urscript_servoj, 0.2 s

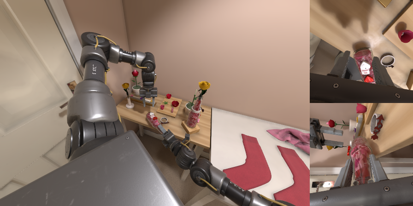R joints 60 -13 -109 83 14 -18 -46, 359 358 51, 12 98 -16, 31 -19 -93, 36. L joints -32 114 18 108 -69 21 -5, 386 533 110, -8 -9 -99, 81 -59 -1, 49. Torso joints 621. Base. Head 54 39. Camera 101 69 567, 46 63 -63, 81 -59 0
servoj([1.0430, -0.2351, -1.9103, 1.4531, 0.2459, -0.3096, -0.7959]) # right
rq_move(170) # right
servoj([-0.5666, 1.9935, 0.3212, 1.8847, -1.2129, 0.3624, -0.0911]) # left
rq_move(142) # left
set_torso([0.621])
set_base([0.000, 0.000, 0.0000])
set_head([0.9419, 0.6828])

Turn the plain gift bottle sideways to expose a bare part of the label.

servoj([1.0646, -0.2457, -1.9462, 1.4570, 0.2719, -0.3265, -0.8854]) # right
rq_move(192) # right
servoj([-0.6282, 2.0722, 0.2580, 1.7174, -1.1849, 0.4088, -0.5622]) # left
rq_move(149) # left
set_base([0.000, 0.000, 0.0002])
